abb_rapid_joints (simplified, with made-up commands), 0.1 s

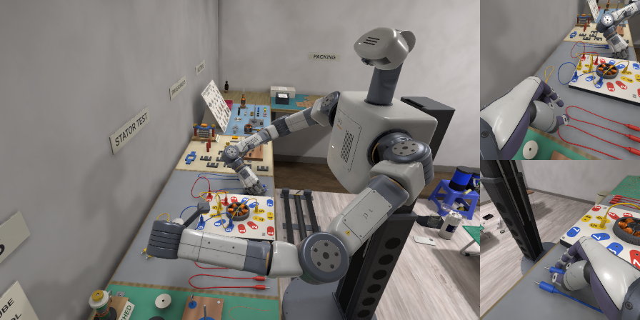R joints 34 51 -55 89 106 -96 -59, 331 -258 14, -61 -11 -79, -18 98 0, 1, tips 17 34 125, 16 57 125, 6 43 74, -10 41 66, -21 39 59. L joints 63 33 -49 55 102 -88 -36, 611 199 157, -43 -25 -87, -51 86 0, 8, tips 15 -30 125, 15 -63 125, 6 -43 74, -10 -40 66, -22 -39 60. Torso joints 719. Base. Camera 550 777 744, -9 -87 -48, -100 9 3
T_ROB_R: MoveAbsJ [33.8,51.3,-54.9,89.1,105.7,-96.4,-59.3], v10, fine, tool0;
T_ROB_R: g_MoveTo 1.1;
T_ROB_R: Set_thumb [16.6,34.2,124.6];
T_ROB_R: Set_index [16.0,57.4,125.4];
T_ROB_R: Set_middle [6.5,43.3,73.8];
T_ROB_R: Set_ring [-9.6,40.6,65.7];
T_ROB_R: Set_little [-21.2,39.4,59.0];
T_ROB_L: MoveAbsJ [62.7,32.5,-48.7,54.8,102.3,-87.7,-35.8], v10, fine, tool0;
T_ROB_L: g_MoveTo 7.9;
T_ROB_L: Set_thumb [14.7,-30.3,124.7];
T_ROB_L: Set_index [15.2,-62.9,125.4];
T_ROB_L: Set_middle [6.5,-43.5,74.1];
T_ROB_L: Set_ring [-9.8,-40.2,66.1];
T_ROB_L: Set_little [-21.6,-39.2,59.7];
Set_torso [718.6];
Set_base [0.0,0.0,0.0];

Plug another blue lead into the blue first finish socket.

T_ROB_R: MoveAbsJ [33.6,51.6,-54.8,89.5,105.7,-96.1,-59.4], v20, fine, tool0;
T_ROB_R: g_MoveTo 0.0;
T_ROB_R: Set_thumb [16.5,51.9,117.9];
T_ROB_R: Set_index [18.9,41.9,118.9];
T_ROB_R: Set_middle [6.5,43.2,71.3];
T_ROB_R: Set_ring [-9.6,40.6,63.2];
T_ROB_R: Set_little [-20.6,39.4,56.4];
T_ROB_L: MoveAbsJ [62.8,32.5,-48.7,54.7,102.3,-87.8,-35.8], v10, fine, tool0;
T_ROB_L: g_MoveTo 8.3;
T_ROB_L: Set_thumb [15.4,-30.2,124.9];
T_ROB_L: Set_index [15.2,-63.9,125.7];
T_ROB_L: Set_middle [6.4,-43.5,74.5];
T_ROB_L: Set_ring [-9.9,-40.7,65.7];
T_ROB_L: Set_little [-20.9,-39.2,59.5];
Set_base [0.0,-0.1,0.0];
